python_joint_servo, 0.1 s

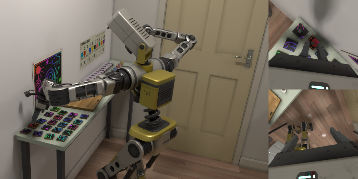R joints -4 107 34 131 -57 100 -131, 269 -300 257, 0 0 -100, 0 -100 0, 110. L joints 102 86 -116 116 -118 77 -90, 385 456 49, 22 30 -93, 81 -59 0, 25. Torso joints 354. Base. Camera -942 1292 904, 57 -72 -39, -76 -65 9
right.servo_j([-0.064, 1.871, 0.593, 2.280, -0.996, 1.743, -2.279])
right.gripper.move(0.110)
left.servo_j([1.787, 1.507, -2.023, 2.032, -2.057, 1.335, -1.579])
left.gripper.move(0.025)
torso.move(0.354)
base.move(0.000, 0.000, 0.000)

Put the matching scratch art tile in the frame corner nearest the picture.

left.servo_j([1.770, 1.503, -2.032, 2.025, -2.073, 1.312, -1.561])
